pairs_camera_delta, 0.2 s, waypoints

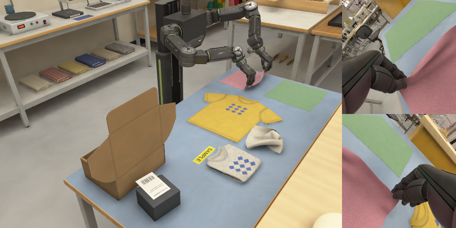R 466 -185 1774, 8 85 52, 76 28 -58, 0, tips 12 40 104, 19 44 106, 3 44 106, -11 38 103, -23 40 92. L 607 -282 1918, 9 85 52, -76 -28 59, 0, tips 12 -33 105, 19 -43 106, 4 -43 106, -10 -38 102, -23 -40 92. Base. Camera 882, -4 -84 -55

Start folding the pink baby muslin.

R: position x=-10 y=-15 z=+1 rotation rx=-1.5 ry=+1.1 rz=-1.6 thumb thumb_x=+8 thumb_y=+38 thumb_z=-27 index index_x=-4 index_y=-26 index_z=-14 middle middle_x=+1 middle_y=-13 middle_z=-7 ring ring_x=+0 ring_y=+0 ring_z=+0 little little_x=+0 little_y=+0 little_z=+0 | L: position x=-10 y=-19 z=+0 rotation rx=-1.3 ry=+0.8 rz=-1.2 thumb thumb_x=+2 thumb_y=-19 thumb_z=-8 index index_x=-2 index_y=+10 index_z=-4 middle middle_x=+0 middle_y=+5 middle_z=-2 ring ring_x=+0 ring_y=+0 ring_z=+0 little little_x=+0 little_y=-1 little_z=+0 | base forward=+0 left=+0 turn_left=+0.0
